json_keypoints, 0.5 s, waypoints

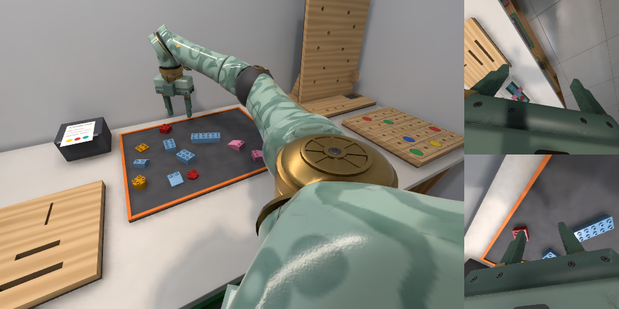R 558 -610 76, 0 -1 -100, -99 -10 0, 58. L 511 110 236, 1 0 -100, 0 100 0, 110. Base. Head -73 39. Camera 207 -82 389, 23 -74 -64, -96 -29 0
{"right": {"points": [558.1, -609.3, 195.8, 596.4, -606.5, 75.6, 519.1, -614.4, 75.9]}, "left": {"points": [510.0, 110.4, 356.0, 510.6, 175.0, 235.8, 510.9, 45.0, 236.2]}, "base": [0.0, 0.0, 0.000], "head": [-1.273, 0.688]}

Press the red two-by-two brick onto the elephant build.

{"right": {"points": [609.1, -581.9, 169.1, 647.8, -583.6, 49.0, 570.1, -583.1, 49.2]}, "left": {"points": [510.0, 110.5, 355.9, 510.6, 175.1, 235.7, 510.9, 45.1, 236.1]}, "base": [-0.2, 0.0, 0.000]}
